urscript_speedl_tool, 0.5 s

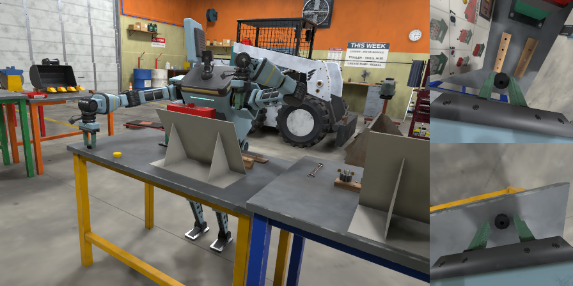R -639 464 1483, -1 100 0, -84 -1 54, 52. L 125 197 1357, 2 100 0, 51 -1 86, 30. Base. Camera 1269, 2 27 96, 100 -6 0

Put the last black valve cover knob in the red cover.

speedl(in_tool([0.000, 0.004, 0.012, 0.00, 0.00, 0.00]), a=5) # right
rq_move(135) # right
speedl(in_tool([0.000, 0.000, 0.000, 0.00, 0.00, 0.00]), a=5) # left
rq_move(255) # left
set_base([0.000, 0.000, 0.000])
